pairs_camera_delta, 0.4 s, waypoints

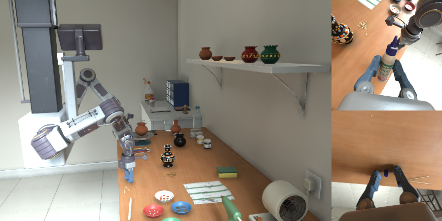R -180 329 1323, 1 98 20, 54 16 -83, 28. L -198 157 1447, 39 81 -44, -84 12 -52, 24. Base. Camera 611, -1 -98 -21

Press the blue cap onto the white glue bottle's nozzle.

R: position x=+0 y=+0 z=+0 rotation rx=+0.1 ry=+0.0 rz=-0.1 grip=-28 | L: grip=-1 | base forward=+0 left=+0 turn_left=+0.0
